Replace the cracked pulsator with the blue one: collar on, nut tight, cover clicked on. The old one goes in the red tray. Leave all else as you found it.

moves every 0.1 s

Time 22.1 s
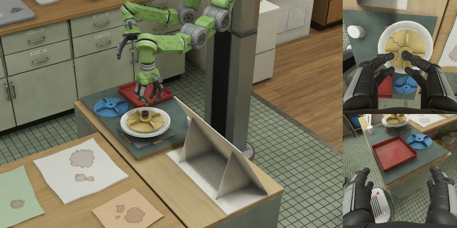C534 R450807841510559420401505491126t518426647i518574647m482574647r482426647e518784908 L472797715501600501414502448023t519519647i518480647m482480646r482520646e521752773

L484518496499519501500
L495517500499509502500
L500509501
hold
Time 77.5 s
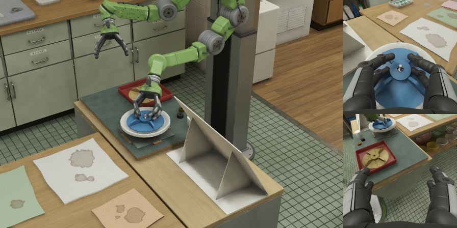C534 R424803835510559420401505491126t518426647i518574647m482574647r482426647e492775902 L469815713480555419403500524035t518528646i518477645m482468646r482534646e544777810

Lt500516501i500479502m500491500r500507500
hold
Lm500497500r500502500
L501495501i500499500
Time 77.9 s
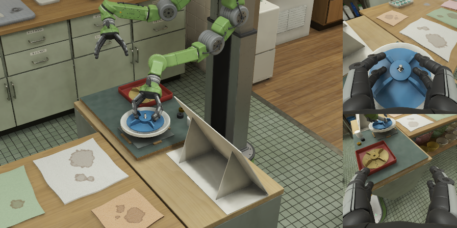C534 R424803835510559420401505491126t518426647i518574647m482574647r482426647e492775902 L469815713480555419403500524062t518539646i518461647m482461646r482539646e544777810

L501486501
L503477503t500496500i500505500m500504500r500496500
L509473509t500490500i500510500m500510500r500490500
L518476519501501500500t500498500i500503500m500503500r500497500
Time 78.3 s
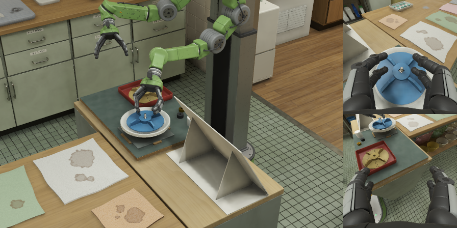C534 R424803835510559420401505491126t518426647i518574647m482574647r482426647e492775902 L470807714480555419403500524054t518535646i518465647m482464646r482536646e545776811

L532483533502502499500t500494500i500509499m500509499r500491499
L542491544502502499500t500497500i500503500m500503500r500497500
L548499550502503499500t500496500i500504500m500504500r500495500
L549506551502503499500t500498500i500503500m500503500r500497500
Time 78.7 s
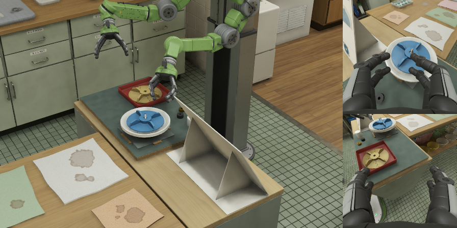C534 R424803835510559420401505491126t518426647i518574647m482574647r482426647e492775902 L488803733477558422404500529042t518530646i518471647m482471646r482529646e562776824

Re499499500 L549514550502503499500t500494499i500510498m500510498r500490498e557498537
L545521547502502499500t500499500i500501500m500501500r500499500
L541531542502502499500i500498501r500502501
L532535532502502499500i500495501
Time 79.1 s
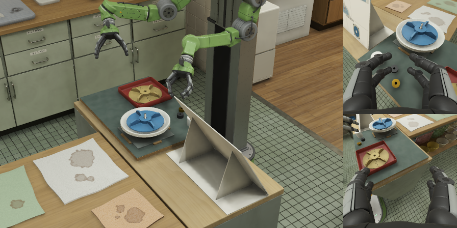C534 R424803835510559420401505491126t518426647i518574647m482574647r482426647e492775902 L505813751475560424405500532038t518528646i518474647m482473646r482527646e585774837

L519535518m500498501
L508527507i500499500
L502515502
hold
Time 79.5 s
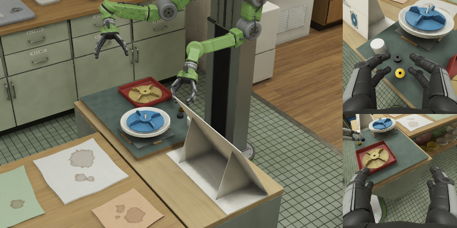C534 R424803835510559420401505491126t518426647i518574647m482574647r482426647e492775902 L508822754474561425405500533040t518528646i518472647m482472647r482528647e590774840

hold
hold
L501509501t500497500i500503500m500503500r500497500
L501519501i500506499m500506499r500494499
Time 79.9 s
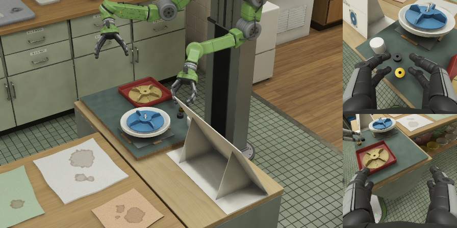C534 R424803835510559420401505491126t518426647i518574647m482574647r482426647e492775902 L508824755475561425405501533037t518527646i518473647m482473647r482527647e590774839

L501522501t500499500i500502500m500502500r500498500
L501517500500500501500t500499500i500503499m500503499r500497499
L501510500t500495499i500507498m500508498r500492498
L501504500t500496500i500504500m500504500r500496500
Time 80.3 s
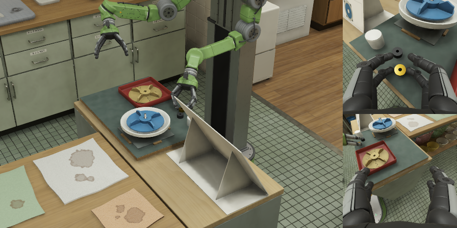C534 R424803835510559420401505491126t518426647i518574647m482574647r482426647e492775902 L508830754474561425405500532028t518523646i518479645m482479645r482521645e590776839

L500501501t500496501i500503501m500503501r500497501
Lt500497501i500502501m500497501r500503501
Lt500496500i500503500
Lt500499500i500501500m500502500r500498500
Lt500495498i500507498m500509498r500491498
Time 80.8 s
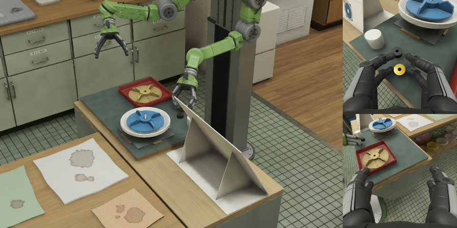C534 R424803835510559420401505491126t518426647i518574647m482574647r482426647e492775902 L508830755474561425405500533021t518519647i518482646m482478646r482521646e590776839

Lt500492497i500512496m500515496r500485496
Lt500491496i500513495m500517494r500484494
Lt500494498m500516495r500485495
L501498500
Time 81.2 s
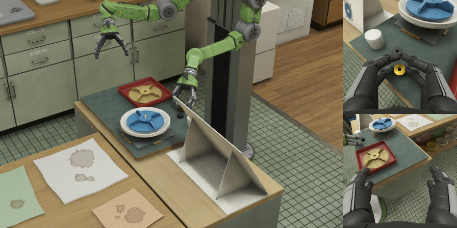C534 R424803835510559420401505491126t518426647i518574647m482574647r482426647e492775902 L508830755474561425405500533001t518510643i518494642m482480646r482519646e590776839

L500489499t500499500i500501500m500515495
Re500499500 L498476497e500503500
L490461490500499500500
L482453481500498500500
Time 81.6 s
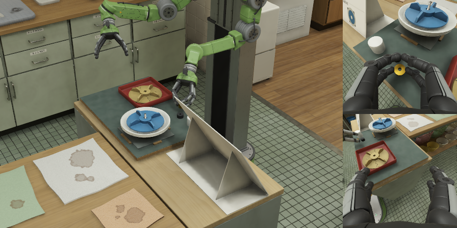C534 R424803835510559420401505491126t518426647i518574647m482574647r482426647e492775902 L507822753475561425405500532000t518509643i518495642m482481646r482519646e589777839

L471452469500497500500
L464458462500497500500
L458465456500497500500
L457472454500496500500
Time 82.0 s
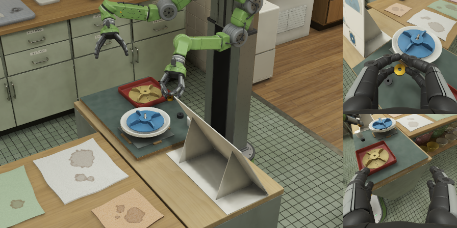C534 R424803835510559420401505491126t518426647i518574647m482574647r482426647e492774902 L495806741477561424404500529000t518509643i518495642m482481646r482519646e570779829

L455478452500496500500
L455484453500497500500
L459494457500498500500
L466504464
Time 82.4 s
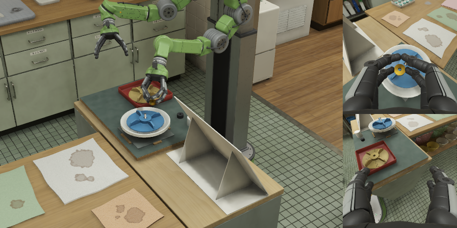C534 R424803835510559420401505491126t518426647i518574647m482574647r482426647e492774902 L475799719482561423403501523000t518509643i518495642m482481646r482519646e547777812

L479513477500499501500
L491518490
L499514499
L501506502
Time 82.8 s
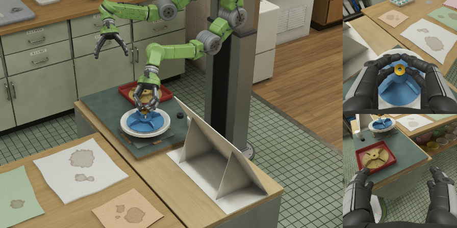C534 R424803835510559420401505491126t518426647i518574647m482574647r482426647e493774902 L469805712483561423403500522000t518509643i518495642m482481646r482519646e541776807

hold
hold
hold
Re500495500 L501503500e500496500
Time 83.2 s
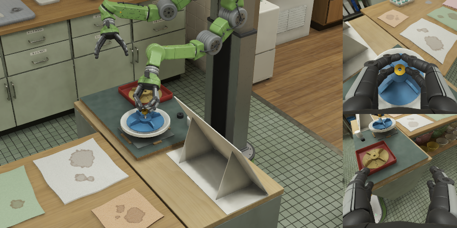C534 R424803835510559420401505491126t518426647i518574647m482574647r482426647e492774902 L469805713482561423403500523000t518509643i518495642m482481646r482519646e541777807

L501506501
L501509501
L501512502
L501510501
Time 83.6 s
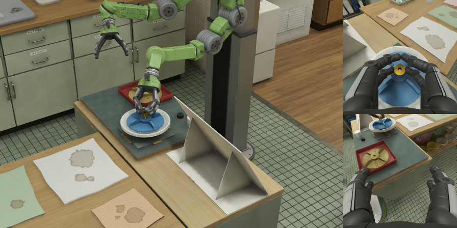C534 R424803835510559420401505491126t518426647i518574647m482574647r482426647e493773902 L469808713482561423403500523000t518509643i518495642m482481646r482519646e541776807

L501509500t500501500
L501505500t500505502i500495502m500509497r500491497
L501502500t500512503i500485504m500499499r500501499
Lt500516503i500479504m500492500r500508500
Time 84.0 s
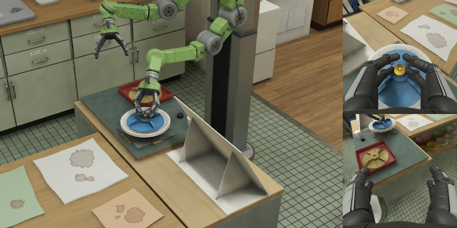C534 R424803835510559420401505491126t518426647i518574647m482574647r482426647e493773902 L469811713482561423403500523009t518515645i518490644m482480646r482520646e541777808

Lt500513502i500482503m500491501r500509501
Lr500508501
Lr500503500
L501498501t500496500i500503500m500503500r500496500
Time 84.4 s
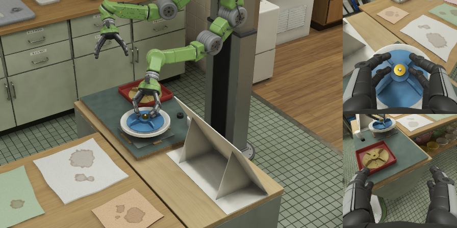C534 R424803835510559420401505491126t518426647i518574647m482574647r482426647e493773902 L469811713482561423403500523038t518527647i518473647m482472647r482528647e541777808

L501489501t500494500i500505500m500506500r500494500
L502480502t500494500i500505500
L507475506504502499500t500496500i500505500m500505500r500495500
L515477512509505497500t500496499i500506499m500506499r500494499
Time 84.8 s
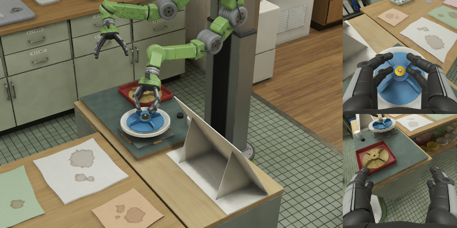C534 R424803835510559420401505491126t518426647i518574647m482574647r482426647e493773902 L469805714482563424403500524027t518521647i518478647m482478647r482522647e542776808

L527483519515507495500t500499500i500502500m500502500r500498500
L536491526519509494500
L539498529522511493500
L538503529523512491500
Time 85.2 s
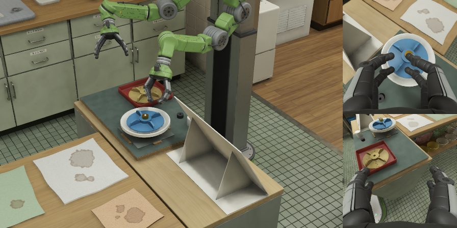C534 R424803835510559420401505491126t518426647i518574647m482574647r482426647e493773902 L482801724479580444406500535024t518520647i518480646m482480647r482520647e549772811

L536509528523512490500
L535513527522511489500
L535518526522511488500
L534524525522512487500
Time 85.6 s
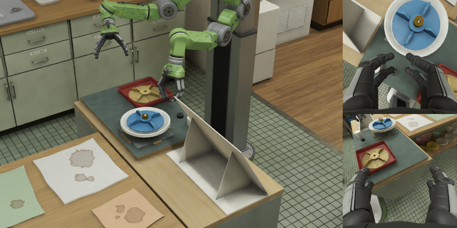C534 R424803835510559420401505491126t518426647i518574647m482574647r482426647e492773902 L496806735485595473414500550024t518520647i518480647m482480647r482520647e552767811

L530533522521511487500
L524538518518510487500
L515535511512507491500
L507528505506504495500
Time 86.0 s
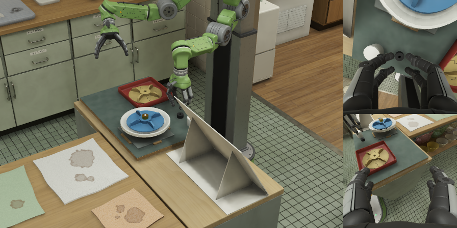C534 R424803835510559420401505491126t518426647i518574647m482574647r482426647e492773902 L506821743498600498421500562024t518520647i518480647m482480647r482520647e551766807

L502515502
L501506502501500499500
hold
hold
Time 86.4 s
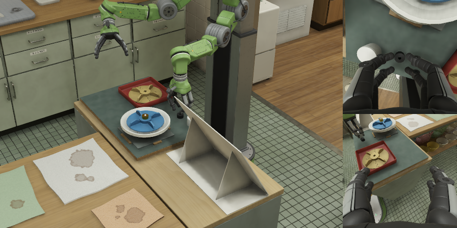C534 R424803835510559420401505491126t518426647i518574647m482574647r482426647e493773902 L506825744500600500422500563024t518520647i518480647m482480647r482520647e550767806

L501509500t500497500i500503500m500503500r500497500
L501519500t500495500i500505500m500506500r500495500
L501522501r500495500
L501517501t500497499i500504499m500505499r500495499
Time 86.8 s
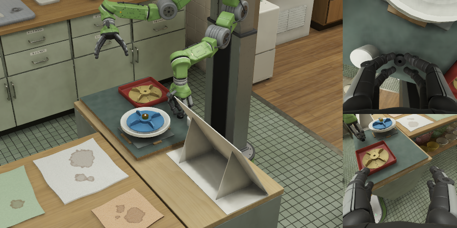C534 R424803835510559420401505491126t518426647i518574647m482574647r482426647e492773902 L506831743501600500422500563016t518516647i518484647m482484647r482516647e550769806

L501509501t500494498i500508497m500508497r500492497
L501503501t500495500i500504500m500504500r500495500
hold
Lt500501500i500499500m500501500r500501500
